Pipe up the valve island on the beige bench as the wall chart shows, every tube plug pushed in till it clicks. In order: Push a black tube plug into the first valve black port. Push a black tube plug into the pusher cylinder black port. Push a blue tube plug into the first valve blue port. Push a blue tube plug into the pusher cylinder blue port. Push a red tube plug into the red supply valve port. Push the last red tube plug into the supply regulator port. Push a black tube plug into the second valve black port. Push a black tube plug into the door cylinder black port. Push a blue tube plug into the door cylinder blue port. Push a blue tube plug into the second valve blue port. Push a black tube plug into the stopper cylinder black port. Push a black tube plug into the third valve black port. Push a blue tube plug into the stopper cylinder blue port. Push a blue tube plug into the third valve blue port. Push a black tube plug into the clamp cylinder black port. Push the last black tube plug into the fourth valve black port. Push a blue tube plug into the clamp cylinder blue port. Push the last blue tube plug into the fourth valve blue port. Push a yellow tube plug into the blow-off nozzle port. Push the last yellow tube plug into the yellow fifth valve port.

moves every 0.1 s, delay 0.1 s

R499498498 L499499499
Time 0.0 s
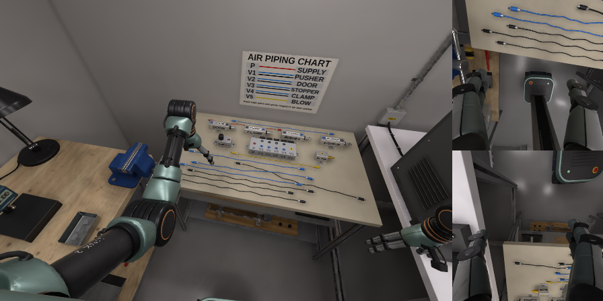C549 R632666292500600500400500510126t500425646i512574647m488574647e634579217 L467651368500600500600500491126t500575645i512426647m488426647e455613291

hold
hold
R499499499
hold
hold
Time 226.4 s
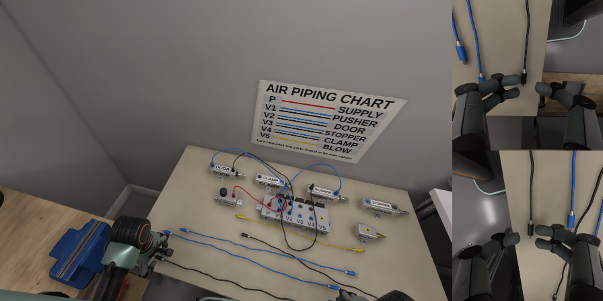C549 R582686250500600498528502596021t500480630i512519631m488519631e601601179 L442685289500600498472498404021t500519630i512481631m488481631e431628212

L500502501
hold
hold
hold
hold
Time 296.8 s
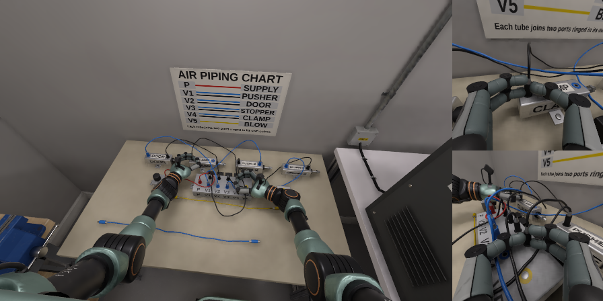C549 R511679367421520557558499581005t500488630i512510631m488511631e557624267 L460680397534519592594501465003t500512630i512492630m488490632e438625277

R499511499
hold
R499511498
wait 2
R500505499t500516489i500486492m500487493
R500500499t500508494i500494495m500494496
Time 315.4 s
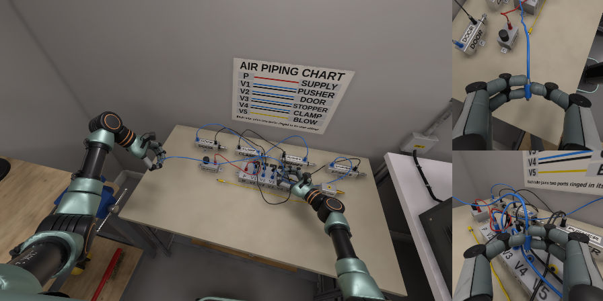C549 R559671368450521584586500551003t500489628i512508630m488510630e574630246 L438650365552585506512500401003t500511628i512491630m488490630e412614283

hold
R501499500
hold
hold
hold
R500506500
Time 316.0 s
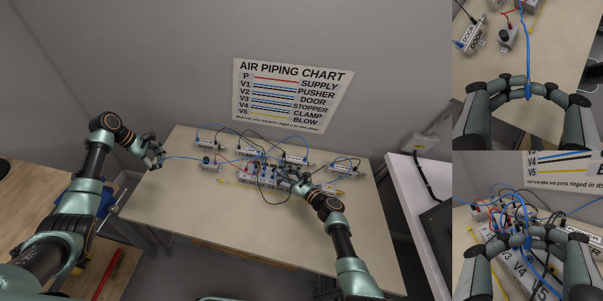C549 R559671369450521584586500551003t500489628i512508630m488510630e574630246 L438650365552585506512500401003t500511628i512491630m488490630e412614283

R501513501
R500512501
R500508500
R500506499
R501504498
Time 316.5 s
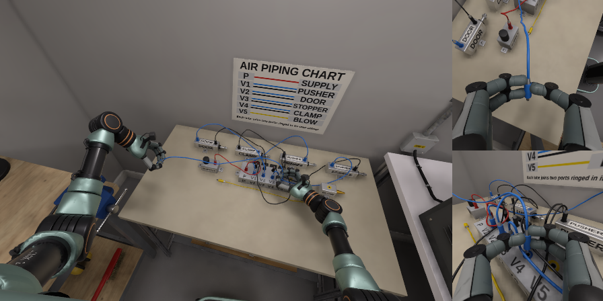C549 R559677369450521584586500551003t500489628i512508630m488510630e574629250 L438650365552585506512500401003t500511628i512491630m488490630e412614282

R502503496
R503504493
R503505491
R503505490t500516490i500487493m500485491
R503505492
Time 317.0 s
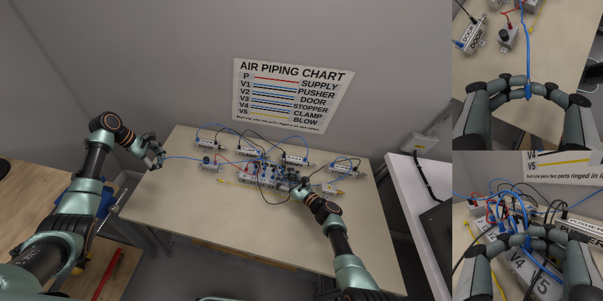C549 R560677368450520584586500551004t500489628i512508629m488511631e575630248 L438651365552585506512500401003t500511628i512491630m488490630e412614283

hold
hold
hold
Rt500517488i500486492m500484490
hold
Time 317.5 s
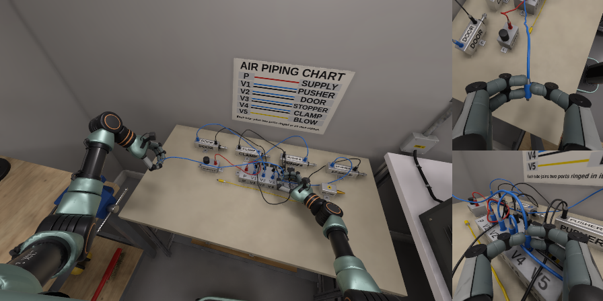C549 R560677368450520584586500551003t500489629i512508630m488510632e575630249 L438651365552585506512500401003t500511628i512491630m488490630e412614283

hold
hold
hold
R503506493
R503508493
R503510493
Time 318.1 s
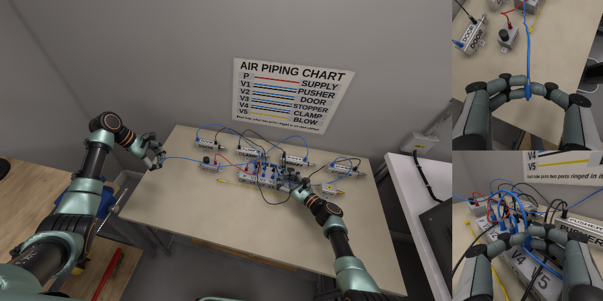C549 R560678367450519584586500551003t500489629i512508630m488511632e575630249 L438650365552585506512500401003t500511628i512491630m488490630e412614283

R503511494
R503512495
R502512496
hold
hold
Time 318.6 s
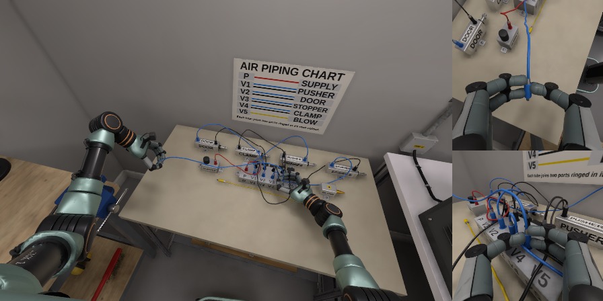C549 R560679368450519584586499551003t500489629i512508630m488510632e575629251 L438650365552585507512501401003t500511628i512491630m488490630e412614284

hold
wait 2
R501505497499501500500t500515489i500488493m500485491
R500500498500501500500t500507494i500496496m500493494
R500499498t500498499i500505500m500502498
Rt500494501i500508501m500506499
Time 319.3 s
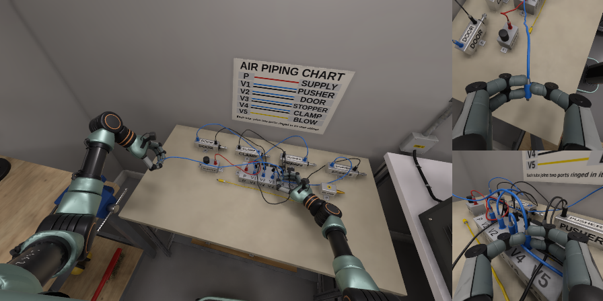C549 R559678368451520585586499550005t500488629i512509629m488511631e574630249 L438650365552585506512500401003t500511628i512491630m488490630e412614283

Rt500494501i500509501m500506499
Rt500494501i500506501m500506500
R501496498i500502500
R501494499
R501495499
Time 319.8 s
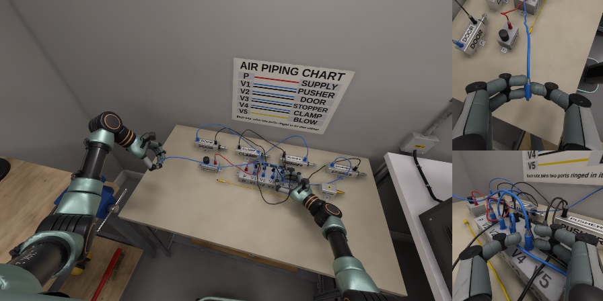C549 R559677367451520585586499550018t500482629i512517631m488517631e574630248 L438650365552585506512500401003t500511628i512491630m488490630e412614283

hold
hold
Rm500499500
Rt500504500i500496500m500496500
Rt500506500i500495500m500495500
Ri500495500m500495500
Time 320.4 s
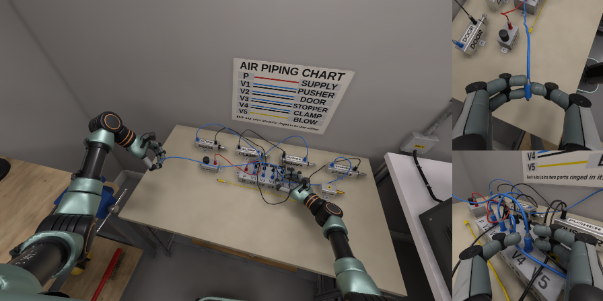C549 R559677367451520585586499550013t500484629i512514631m488515631e574630247 L438650365552585506512500401003t500511628i512491630m488490630e412614283

Rt500504500i500495500m500495500
Rt500503500i500495500m500495500
Rt500503500i500495500m500495500
Rt500498500i500495500m500500499
Ri500495500
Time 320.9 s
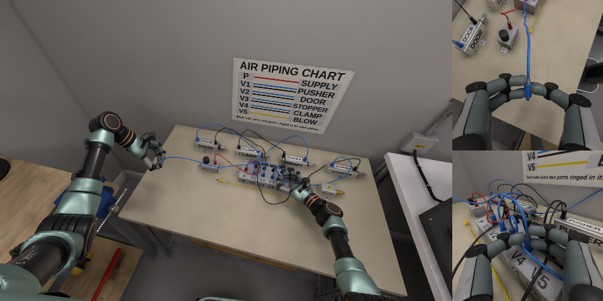C549 R559677367451520585587499550005t500488630i512508631m488511631e574630247 L438650365552585506512500401003t500511628i512491630m488490630e412614283

Ri500494499
Ri500494499
Rt500503498i500498498m500498499
Rt500508496i500495496m500495498
Rt500510495i500494495m500493497
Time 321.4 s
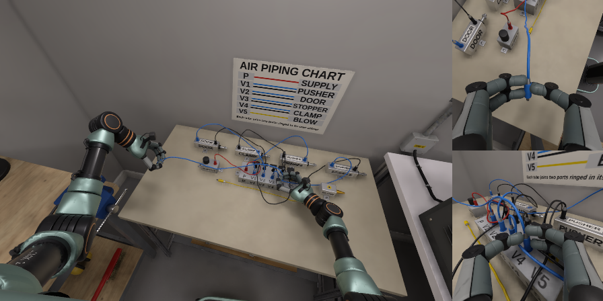C549 R559677367451520585586499550004t500487629i512505631m488510630e574630247 L438650365552585506512500401003t500511628i512491630m488490630e412614283

Rt500508496i500494496m500495498
Rt500509495i500493496m500494497
Rm500493497
Rt500510495i500492496
Rt500510494i500492495m500492496
Rt500511494i500491495
Rt500511493m500491496
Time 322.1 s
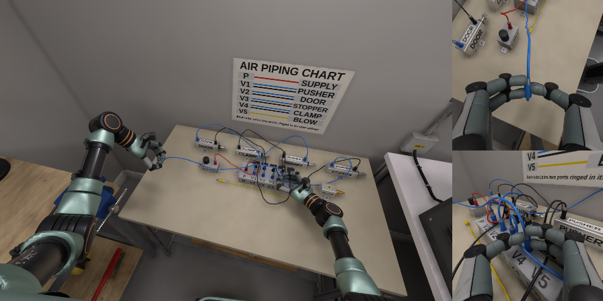C549 R559677367451520585586499550003t500488630i512504631m488511630e574630247 L438650365552585506512500401003t500511628i512491630m488490630e412614283

Rt500512493i500490494
R500500500t500512492m500490495
R500502500t500513492
Ri500489493m500489494
Rt500514491
hold
Rt500515490i500488492m500488494
hold
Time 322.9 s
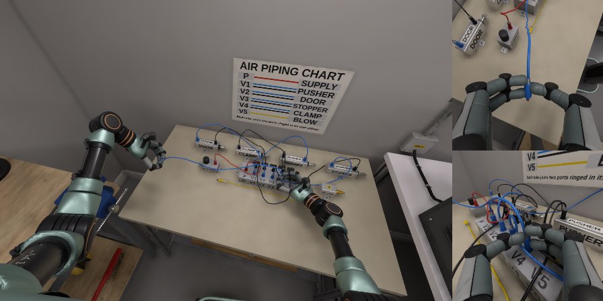C549 R560677368451519585586499550002t500488630i512504631m488510630e574630248 L438650365552585507512500401003t500511628i512491630m488490630e412614283

hold
Rt500516489i500487492m500487493
hold
R500504500t500517488i500487491m500486493
R500506501
R500508500t500518487i500486490m500486492
R500510500
R500511500
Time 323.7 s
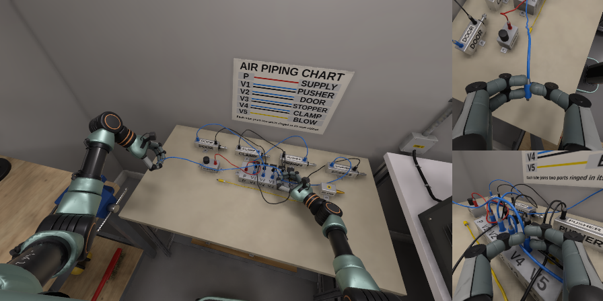C549 R560677369451519585586499550002t500488630i512503631m488510629e574629251 L438650366552585507512501401003t500511628i512491630m488490630e412614284

R499511501
hold
hold
hold
R500505499
R501500497
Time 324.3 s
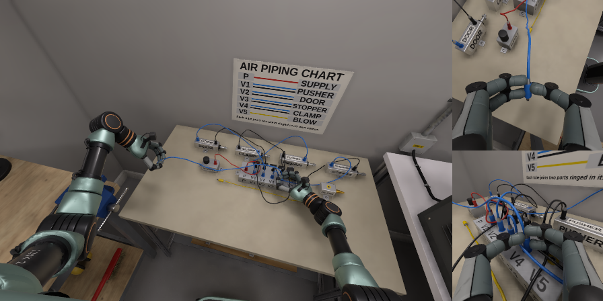C549 R560677370451519585586499550002t500488630i512503630m488510629e574629251 L438650366552585507512501401003t500511628i512491630m488490630e412614284

R501502498
R500504498
R500507498
R500509499
R500510499
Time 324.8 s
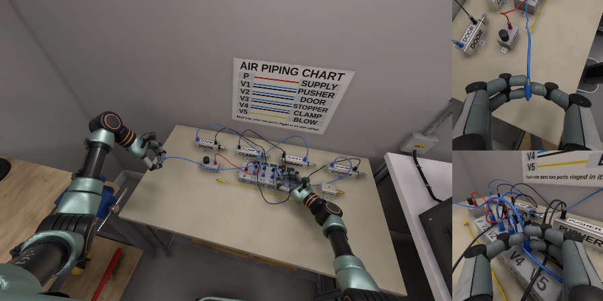C549 R560677369451519585586499550002t500488630i512503630m488510629e574629251 L438650366552585507512501401003t500511628i512491630m488490630e412614284

R499511500
hold
hold
hold
R500508499500500500500
R500504498
